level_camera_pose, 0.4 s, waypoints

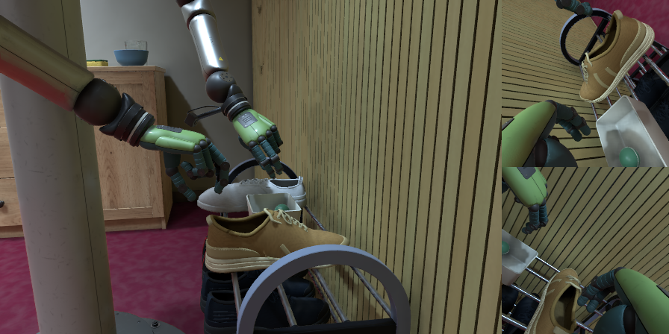R -85 183 634, 30 95 5, 95 -30 5, 34, tips 15 23 124, 23 72 126, 6 71 125, -10 40 67, -21 39 60. L 36 196 840, 44 88 16, -31 -2 95, 50, tips 15 -14 124, 21 -79 125, 4 -80 125, -9 -33 67, -20 -33 62. Camera 727, 0 22 97, 100 2 0
R479546409530595505595470505034t500500500i500500500m500500500r500500500l500500500 L509549460544588516469498595050t500500500i500500500m500500500r500500500l500500500

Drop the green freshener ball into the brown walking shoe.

R480565409529596503595470510033m500499500 L516575462544587522463495593050i500499500r500501501l501500500
